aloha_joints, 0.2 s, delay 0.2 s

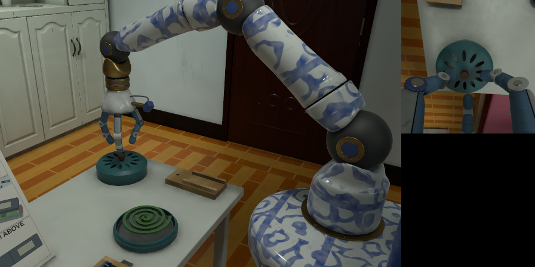R joints 5 46 13 71 -10 65 -59, 631 28 102, 0 1 -100, 39 92 1, 46, tips 0 -31 147, 27 16 146, -27 15 147. Torso joints 450. Camera -11 687 529, 47 -78 -40, -85 -53 3
[0.087, 0.800, 0.232, 1.232, -0.176, 1.130, -1.022, 0.32, 0.000, -0.031, 0.147, 0.027, 0.016, 0.146, -0.027, 0.015, 0.147, 0.450]

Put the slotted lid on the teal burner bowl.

[0.091, 0.830, 0.228, 1.205, -0.181, 1.121, -1.031, 0.33, 0.000, -0.031, 0.147, 0.027, 0.016, 0.147, -0.027, 0.015, 0.147, 0.450]
